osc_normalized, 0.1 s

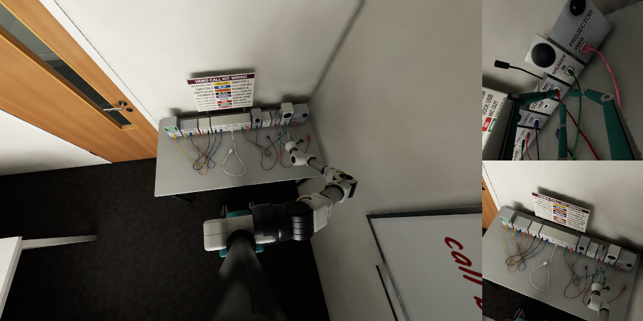R 664 -422 66, 94 8 -32, -32 -4 -95, 28, tips 0 -20 199, 18 10 199, -17 11 200. Base. Camera 31 -18 1202, 36 -4 -93, -13 -99 -1

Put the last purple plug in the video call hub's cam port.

[-0.069, 0.072, 0.000, -0.019, 0.075, 0.081, 0.68, 0.000, 0.000, 0.000, 0.000, 0.000, 0.000, 0.000, 0.000, 0.000, 0.000, 0.000, 0.000]
